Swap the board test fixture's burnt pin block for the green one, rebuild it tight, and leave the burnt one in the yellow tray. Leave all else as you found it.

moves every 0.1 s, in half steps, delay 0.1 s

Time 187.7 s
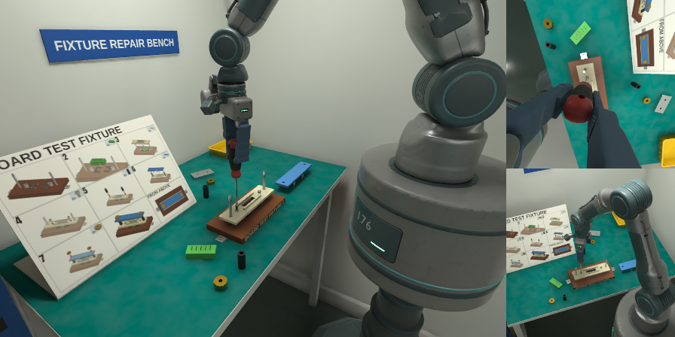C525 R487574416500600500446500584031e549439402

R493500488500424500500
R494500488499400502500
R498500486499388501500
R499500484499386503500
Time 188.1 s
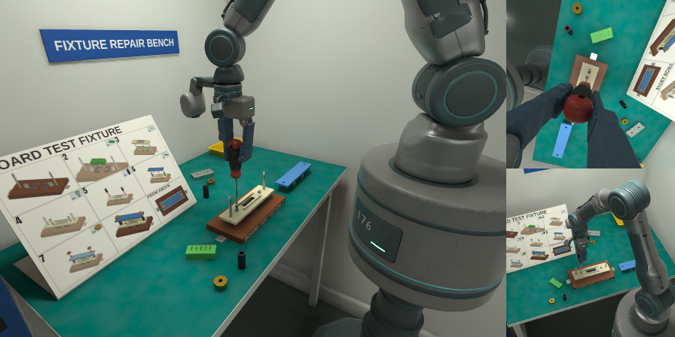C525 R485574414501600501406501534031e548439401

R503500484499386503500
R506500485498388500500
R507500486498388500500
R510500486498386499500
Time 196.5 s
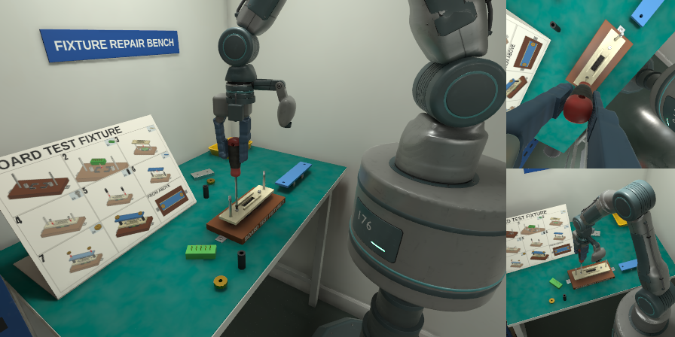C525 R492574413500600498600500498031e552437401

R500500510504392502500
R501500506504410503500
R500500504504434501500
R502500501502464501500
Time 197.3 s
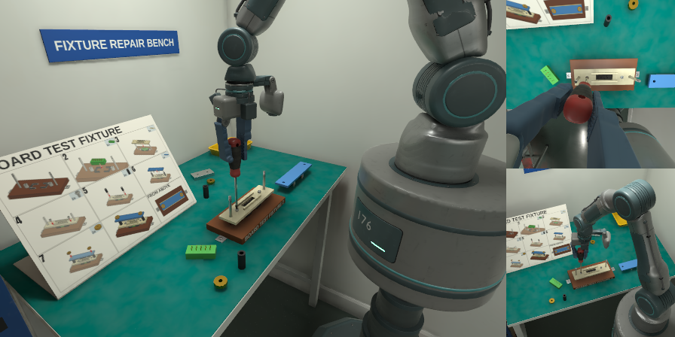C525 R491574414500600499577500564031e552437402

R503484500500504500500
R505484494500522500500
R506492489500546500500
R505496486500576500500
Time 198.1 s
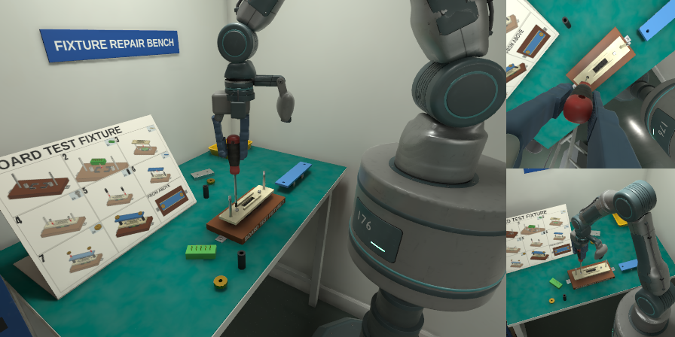C525 R491572411500600501597500477031e554436400

R494496491498612500500
R492496493497612499500
R492496493497612500500
R490496496500612500500
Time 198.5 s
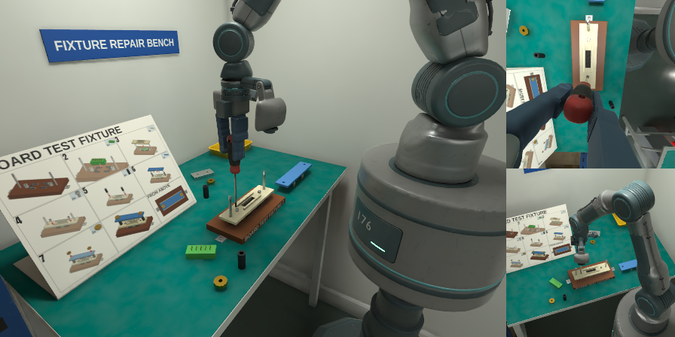C525 R489572410500600500550499414031e552437399

R489496498500612500500
R491496503500612500500
R491496505500612500500
R493496507500612500500
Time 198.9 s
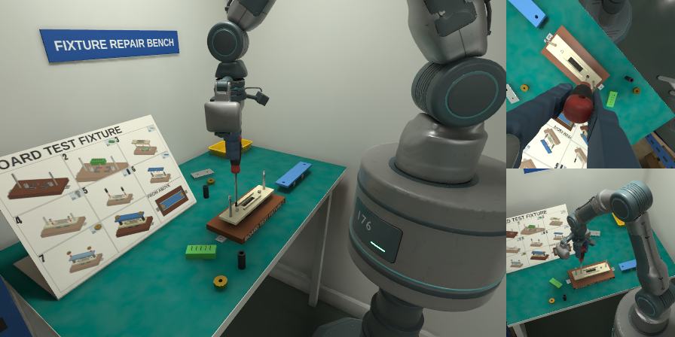C525 R487571410501600500472500404031e551438400

R494496508501612502500
R499496510501612502500
R501494510500612500500
R501494511500612500500
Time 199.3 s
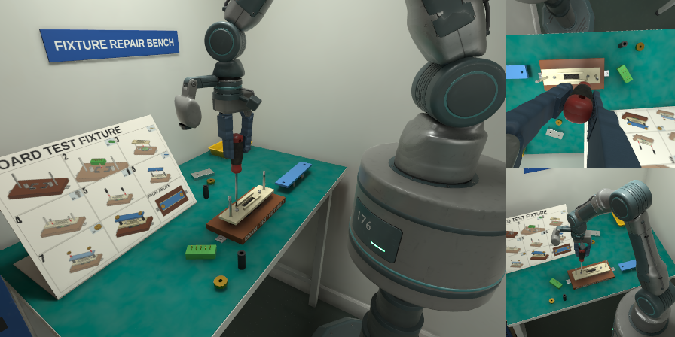C525 R485571412500600500411500455031e550438400

R503496513500612500500
R507496512500610500500
R510496509500612500500
R511496506500612500500
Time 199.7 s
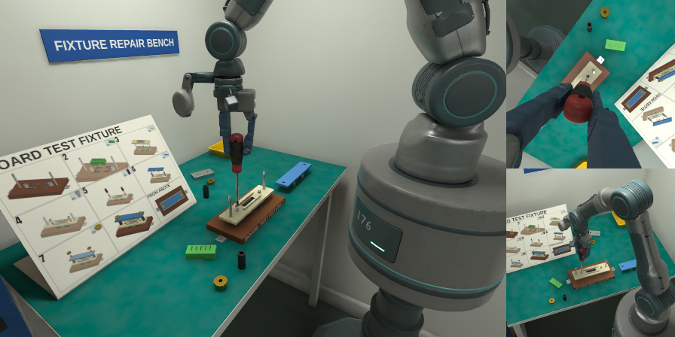C525 R486571415500600500406501534031e551438402

R510496505500608500500
R509496504500588500500
R506496500500564500500
R503496500501536498500
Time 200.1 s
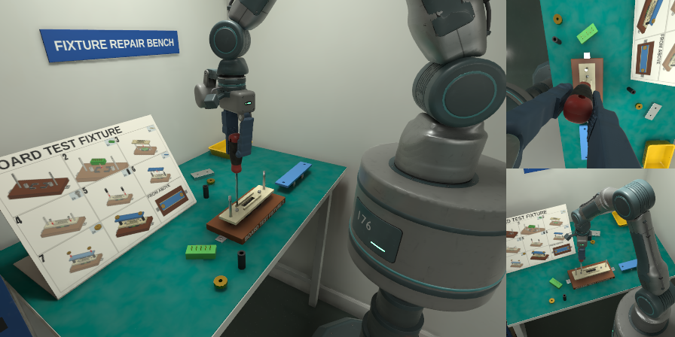C525 R487571416500600500445500584031e552437402

hold
R503498499500502500500
R504498498
hold
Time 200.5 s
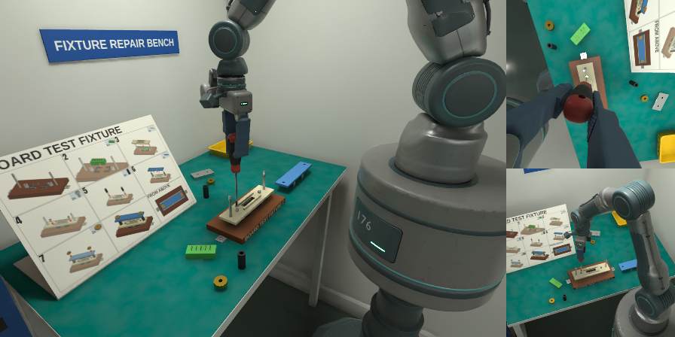C525 R487571416500600500451500587031e552437402

hold
R502504497
R502510497
R504514497
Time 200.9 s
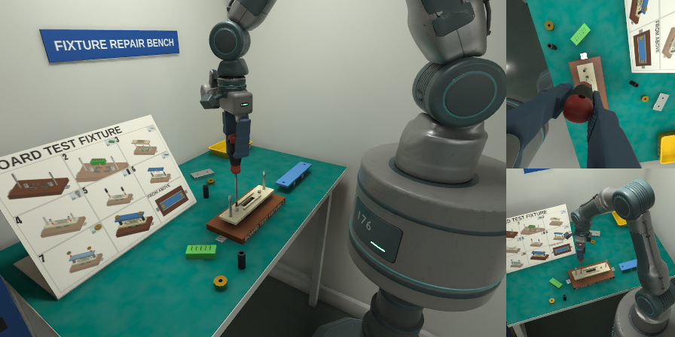C525 R487572416500600500450500587031e551438402

R501512498500498500500
R497508496500478500500
R495502493500454500500
R495500490499424502500
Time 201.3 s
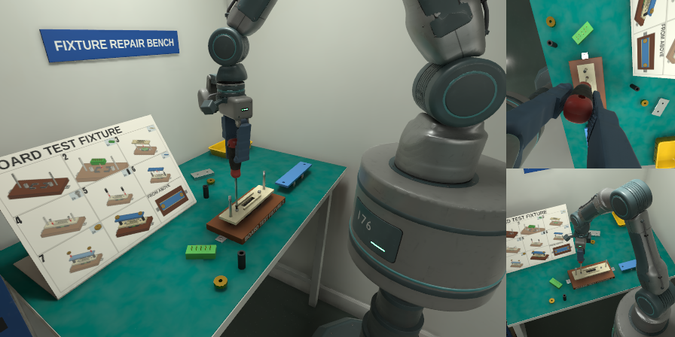C525 R486574415501600500437500578031e549439402

R496500486499402502500
R498500486499390501500
R499500484498388501500
R503500484496388501500
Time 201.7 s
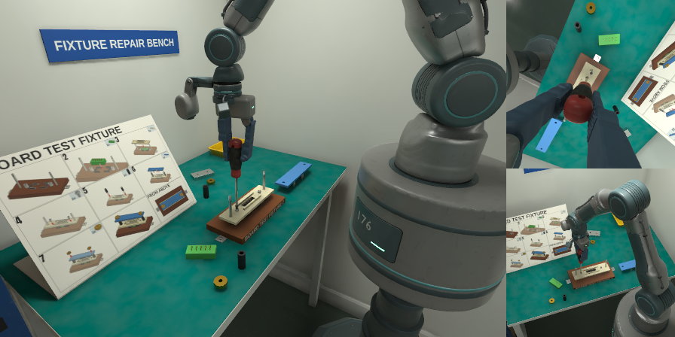C525 R485574413501600501401500515031e548439401

R506500485496388501500
R509500486498388500500
R512500486498388500500
R514500489498388499500
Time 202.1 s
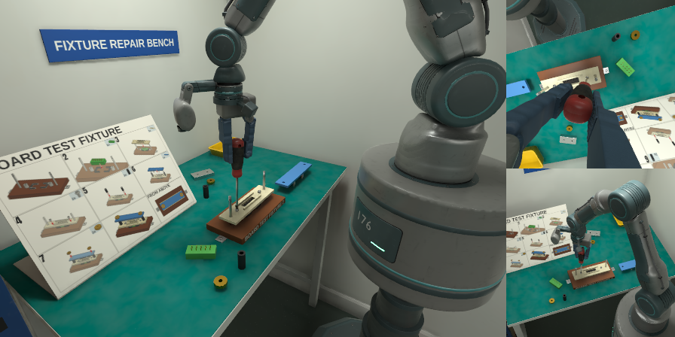C525 R486574410500600501421500439031e549438400

R515500491498388499500
R518500493499388498500
R518500495501388497500
R516500499501388497500
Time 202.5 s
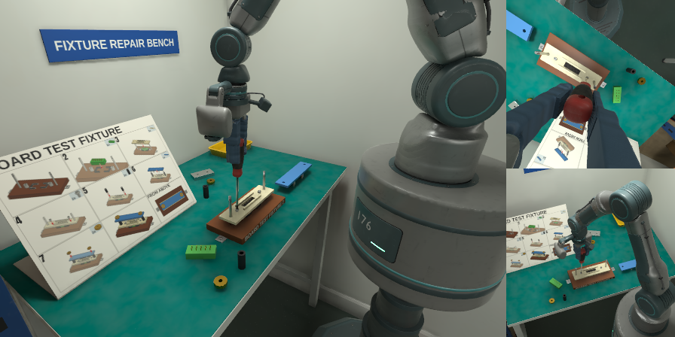C525 R488574409499600500490500401031e551437399

R516500502502390498500
R516500506500390498500
R515500507501388498500
R513500509503388499500
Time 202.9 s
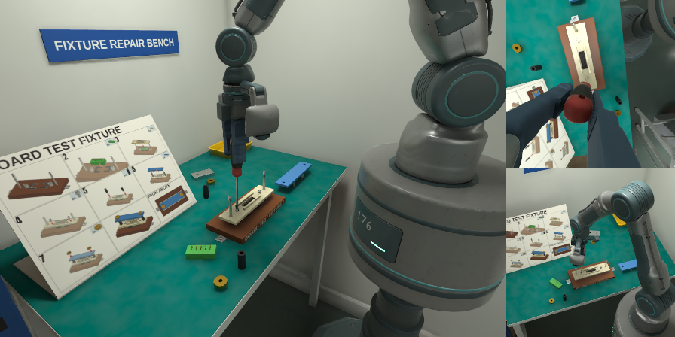C525 R491574410499600500565500424031e552437400

R511500509503390500500
R507500512503390500500
R505498513502388499500
R501498512502388499500
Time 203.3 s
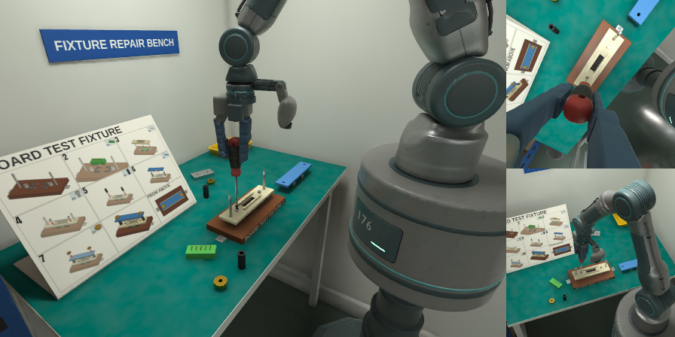C525 R492574412500600499600500494031e553437401

R499498512504390500500
R499498510504390503500
R497498508501394503500
R498498503502412501500
